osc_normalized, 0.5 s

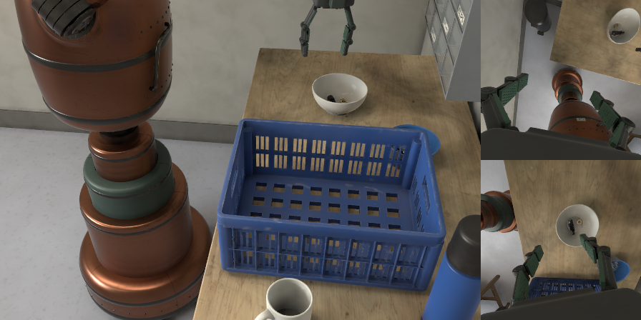R 625 -37 1075, -6 -2 -100, 96 26 -6, 90. L 420 226 1247, 0 0 -100, 0 -100 0, 138. Camera 610 -1233 1737, -13 74 -66, 99 15 -3

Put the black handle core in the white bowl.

[-0.010, -0.002, 0.011, -0.006, -0.002, 0.001, -1.00, 0.000, 0.000, 0.000, 0.000, 0.000, 0.000, -1.00]
